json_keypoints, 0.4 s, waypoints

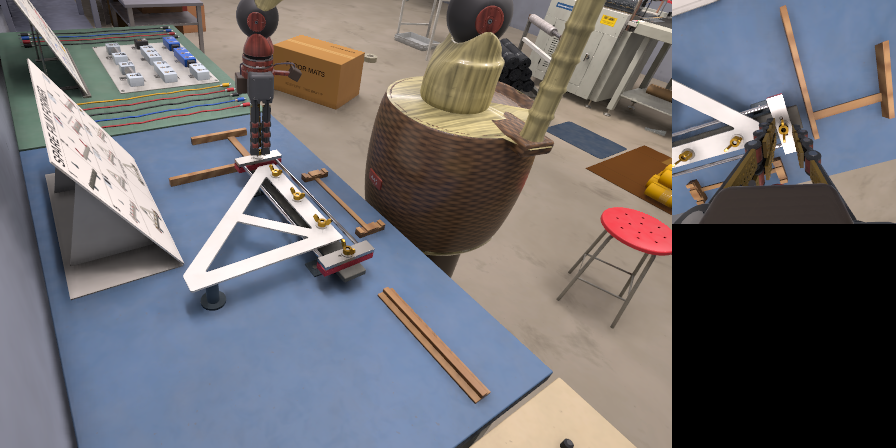R 455 -139 104, 0 0 -100, -6 -100 0, 26. Base. Camera 682 744 605, -36 -69 -63, -92 38 11
{"arm": {"points": [455.0, -138.9, 224.1, 456.4, -116.0, 104.1, 453.4, -162.4, 104.2]}, "base": [0.0, 0.0, 0.000]}

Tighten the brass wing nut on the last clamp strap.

{"arm": {"points": [461.4, -122.4, 236.7, 460.7, -112.7, 116.7, 459.5, -132.7, 116.7]}, "base": [0.0, 0.5, 0.000]}
